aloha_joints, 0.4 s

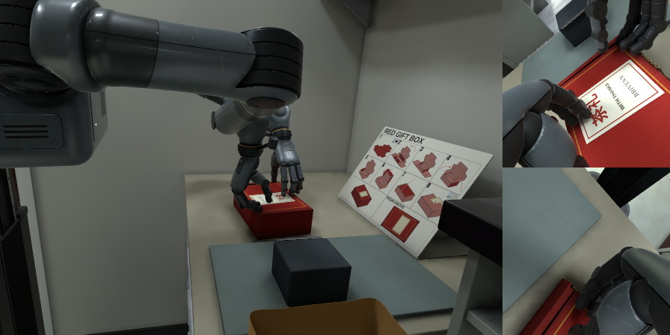R joints 83 32 -92 106 82 -69 -91, 489 44 952, 61 5 -79, -79 -1 -61, 15, tips 17 26 124, 25 59 123, 6 57 120, -14 63 119. L joints 71 57 -92 67 -46 54 97, 594 166 956, 2 10 -100, -5 99 9, 82, tips 17 1 124, 28 -95 125, 6 -99 125, -17 -95 121. Torso joints 739. Base. Camera 209 -699 1275, 30 91 -27, 95 -30 5
[1.244, 0.991, -1.604, 1.170, -0.811, 0.945, 1.691, 0.85, 0.017, 0.001, 0.124, 0.028, -0.095, 0.125, 0.006, -0.099, 0.125, -0.017, -0.095, 0.121, 1.455, 0.560, -1.603, 1.842, 1.438, -1.205, -1.590, 0.16, 0.017, 0.026, 0.124, 0.025, 0.059, 0.123, 0.006, 0.057, 0.120, -0.014, 0.063, 0.119, 0.739, 0.000, 0.000, 0.000]

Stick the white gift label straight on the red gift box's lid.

[1.249, 0.985, -1.605, 1.158, -0.811, 0.951, 1.694, 0.82, 0.017, 0.001, 0.124, 0.028, -0.095, 0.125, 0.006, -0.093, 0.126, -0.017, -0.095, 0.121, 1.452, 0.560, -1.595, 1.836, 1.444, -1.208, -1.599, 0.30, 0.017, 0.028, 0.124, 0.026, 0.074, 0.126, 0.006, 0.075, 0.127, -0.015, 0.069, 0.122, 0.736, 0.000, 0.000, -0.002]
